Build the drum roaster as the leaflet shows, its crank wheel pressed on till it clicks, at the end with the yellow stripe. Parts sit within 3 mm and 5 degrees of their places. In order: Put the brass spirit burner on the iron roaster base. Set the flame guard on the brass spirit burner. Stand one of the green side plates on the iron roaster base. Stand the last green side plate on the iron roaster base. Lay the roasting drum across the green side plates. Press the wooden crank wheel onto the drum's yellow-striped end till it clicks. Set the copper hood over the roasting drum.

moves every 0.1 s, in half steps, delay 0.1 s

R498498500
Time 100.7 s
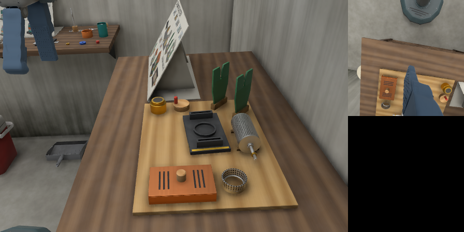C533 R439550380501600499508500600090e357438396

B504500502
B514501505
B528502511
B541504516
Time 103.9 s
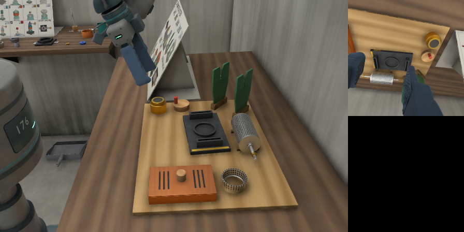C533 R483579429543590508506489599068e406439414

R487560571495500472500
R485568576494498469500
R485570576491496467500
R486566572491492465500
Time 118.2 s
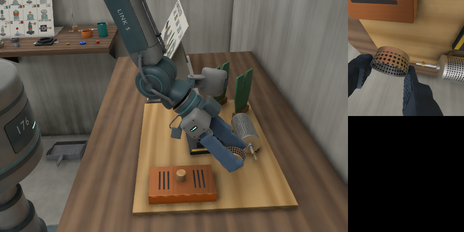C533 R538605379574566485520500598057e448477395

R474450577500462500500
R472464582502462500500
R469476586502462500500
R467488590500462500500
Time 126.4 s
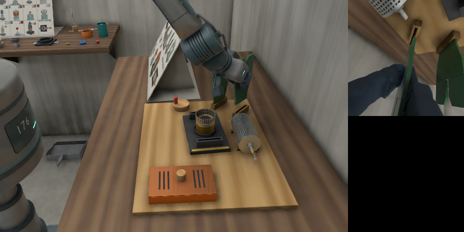C533 R549596441553567552430500572004e452483407

R459460435504536508500
R455474429504538509500
R454484426504538508500
R452494425502538509500
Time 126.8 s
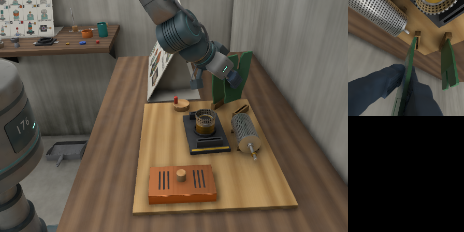C533 R541589427561569539452494587004e444470404

R452500424501538508500
R451506425502538508500
R452514426503536508500
R454528431503528506500
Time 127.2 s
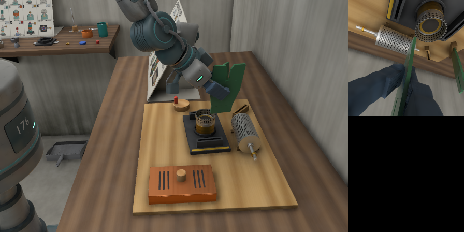C533 R531589411566572523478489597004e438463401

R461540442501518504500
R474544462
R487540483
R494524496
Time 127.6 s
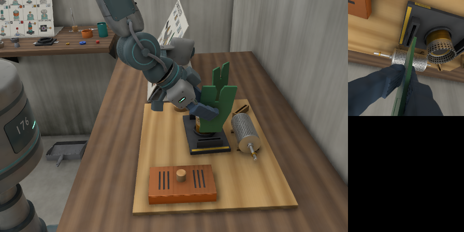C533 R525598400566573517489488599004e439465396

hold
hold
hold
hold
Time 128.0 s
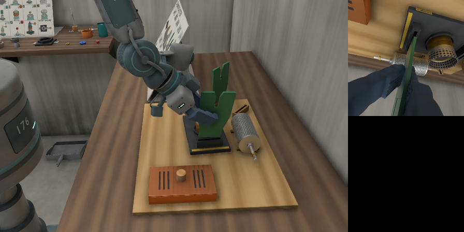C533 R524600400566573516489488599004e441467395

R497498503
hold
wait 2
R498498501
R499502503
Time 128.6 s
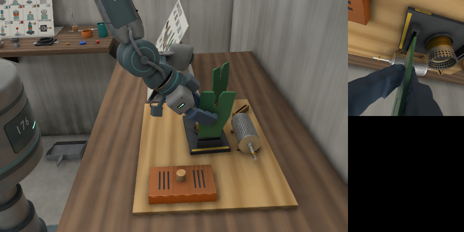C533 R524600400566573516489488599004e441467396

R499506503500502500500
R498506501
R498504501
R497500499
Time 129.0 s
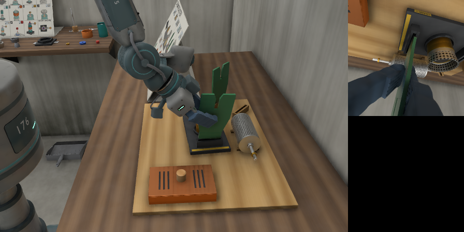C533 R524602400566573516489488599004e442468396

R497502497
R498502494500500500500
hold
R498502501496500501500
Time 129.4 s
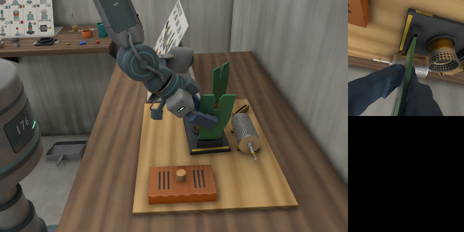C533 R524602400567573516489488599004e442468395

R498500505493500498500
R498500507489500498500
R498500507489500499500
R500500508490500500500
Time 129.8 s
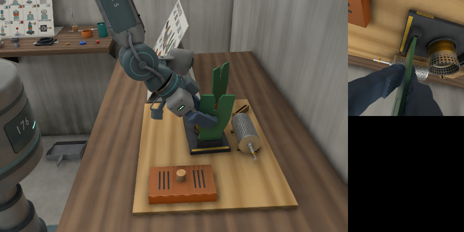C533 R524603401567573512489493599004e443469397

R499500508492500497500
R498500506494500494500
R498502504496500492500
R498504502499500490500
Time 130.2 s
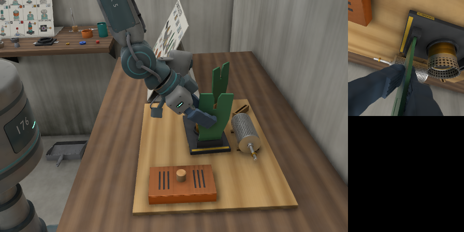C533 R524604402568573508490499599004e443469400

R496506502501500490500
R496506502501500492500
R496506500501500494500
R494506499501500494500
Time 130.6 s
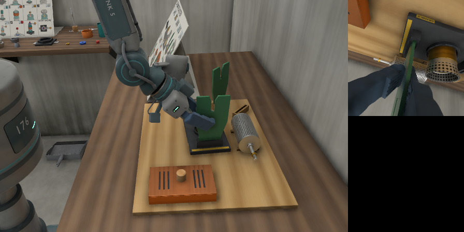C533 R524606402572569507490500599004e445471400

R496506500501500494500
R496504502
hold
hold
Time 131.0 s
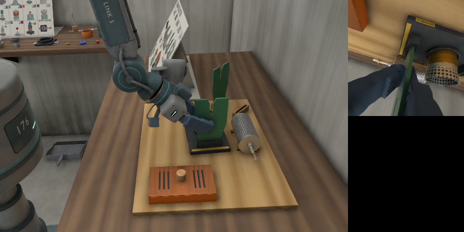C533 R523607402575566508490500599004e446474400

hold
R498498500500498500515
hold
hold
R498498502
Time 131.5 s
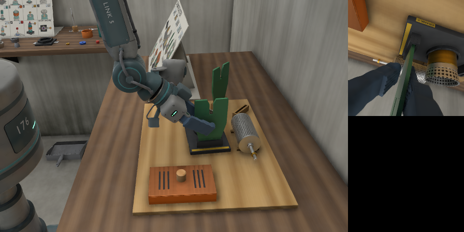C533 R523607402575566508489501599020e446474399

hold
hold
hold
R493494505
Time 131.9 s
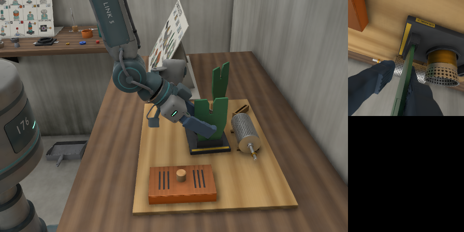C533 R523607402575566508489501599021e446474399

R487490510
R473476509
R460462501
R442444494
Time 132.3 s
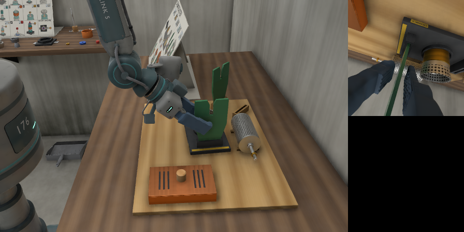C533 R520604403575566508489501599021e445472400

R432436495
R434440507502496498500
R446450525502492498500
R463460550502482496500
